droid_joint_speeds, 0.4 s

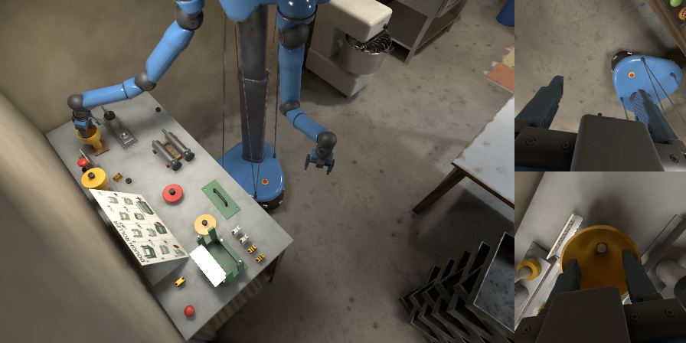R joints 54 39 53 -6 -79 24, 428 -734 152, 5 -24 -97, -98 -21 0, 57. L joints 40 2 113 0 -115 -40, 351 441 174, 0 0 -100, 0 -100 0, 94. Torso joints 833. Base. Camera 1135 342 1380, -50 -12 -86, -26 97 1

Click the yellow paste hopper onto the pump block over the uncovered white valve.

[0.01, 0.01, -0.07, 0.02, 0.06, 0.00, 0.13, 0.00, 0.00, 0.00, 0.00, 0.00, 0.00, 0.00, 0.000, 0.000, 0.000, 0.000]
